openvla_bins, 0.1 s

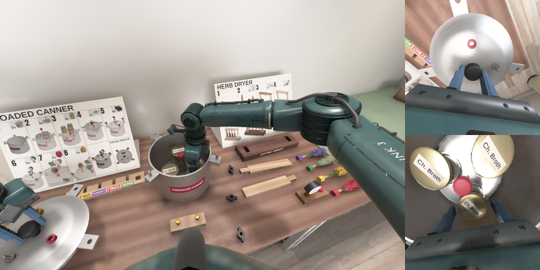R -22 105 598, 0 75 66, 19 -65 74, 79. L -411 220 386, -1 77 64, -51 55 -66, 35. Base. Camera 573, 0 -76 -66

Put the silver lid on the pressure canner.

128 127 127 128 128 128 184 128 128 128 128 128 128 0 128 128 128
